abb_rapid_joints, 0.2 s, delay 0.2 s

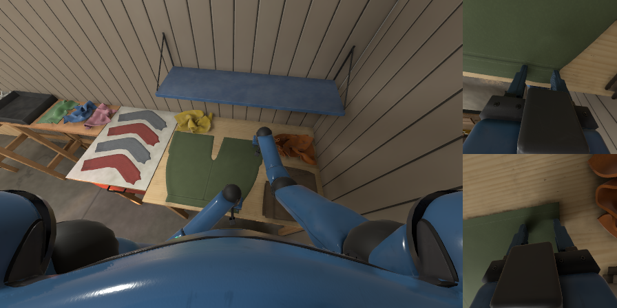R joints -5 29 57 -5 -66 16, 674 -178 18, 34 -5 -94, -15 -99 0, 54. L joints -46 -9 108 0 -99 37, 287 -3 16, 0 0 -100, -16 -99 0, 50. Torso joints 705. Base. Head 0 58. Camera 98 0 836, 53 0 -85, 0 -100 0
T_ROB_R: MoveAbsJ [-5.5,28.8,56.7,-5.4,-66.1,15.7], vmax, fine, tool0;
T_ROB_R: g_MoveTo 53.7;
T_ROB_L: MoveAbsJ [-46.3,-8.6,107.8,0.2,-99.2,37.3], vmax, fine, tool0;
T_ROB_L: g_MoveTo 50.0;
Set_torso [705.0];
Set_base [0.0,0.0,0.0];
Set_head [0.0,58.0];

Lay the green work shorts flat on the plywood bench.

T_ROB_R: MoveAbsJ [-6.3,29.6,55.0,-5.8,-65.5,16.6], vmax, fine, tool0;
T_ROB_R: g_MoveTo 35.9;
T_ROB_L: MoveAbsJ [-45.6,-9.4,108.1,-0.1,-98.7,36.6], vmax, fine, tool0;
T_ROB_L: g_MoveTo 33.2;
Set_base [0.0,0.1,0.0];
Set_head [-0.1,58.0];
